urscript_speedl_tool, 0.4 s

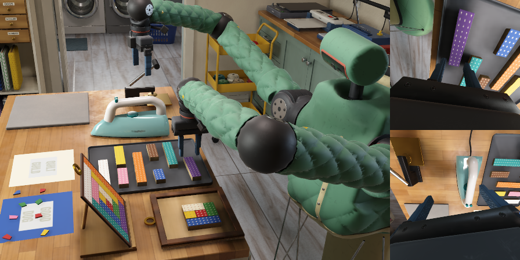R -175 534 1519, 0 100 0, 46 0 -89, 110. L 4 719 1243, 0 100 0, -97 -1 -24, 42. Camera 1669, 1 46 89, 100 -3 0

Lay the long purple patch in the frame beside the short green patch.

speedl(in_tool([0.000, 0.000, 0.000, 0.00, 0.00, 0.00]), a=5) # right
rq_move(0) # right
speedl(in_tool([-0.006, 0.000, 0.007, 0.00, 0.00, 0.00]), a=5) # left
rq_move(158) # left
